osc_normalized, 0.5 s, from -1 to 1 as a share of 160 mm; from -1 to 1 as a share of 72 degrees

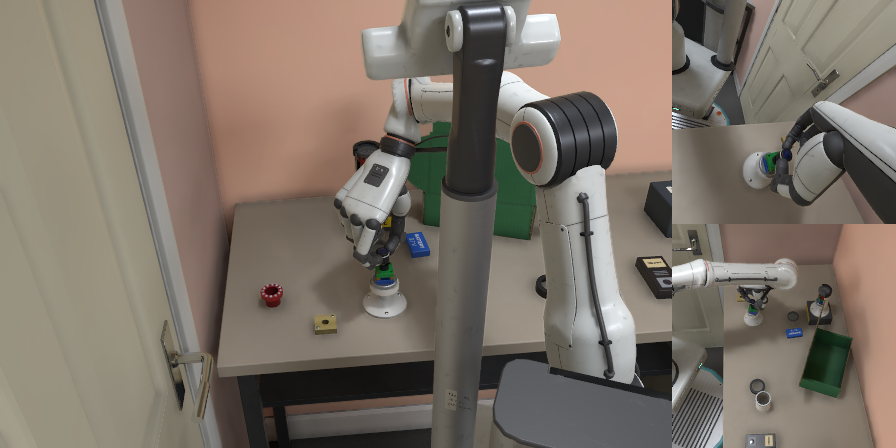R 325 377 106, 0 0 -100, -95 32 0, 7, tips 24 45 154, 25 84 156, 9 64 89, -14 60 80, -31 59 72. Base. Camera -612 58 854, 76 33 -56, 36 -93 -5

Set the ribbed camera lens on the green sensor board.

[-0.010, 0.002, 0.011, 0.000, 0.000, 0.000, 1.00, 0.000, 0.000, 0.000, 0.000, 0.000, 0.000, 0.000, 0.000, 0.000, 0.000, 0.000, 0.000, 0.000, 0.000, 0.000, 0.000, 0.000, 0.000]
